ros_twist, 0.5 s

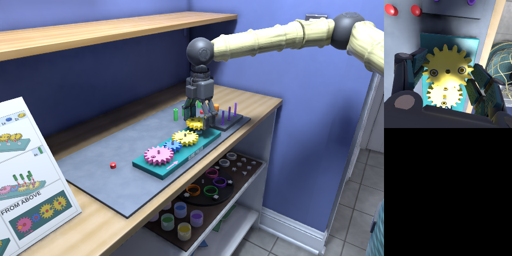R 753 -217 78, 0 0 -100, -99 13 0, 81. Base. Camera 215 474 491, 57 -69 -45, -77 -64 0

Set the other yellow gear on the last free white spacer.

twist: {linear: {x: 0.000, y: -0.001, z: -0.023}, angular: {x: 0.00, y: 0.00, z: 0.00}}
gripper: {position: 0.072}
cmd_vel: {linear: {x: 0.000, y: 0.000}, angular: {z: 0.000}}
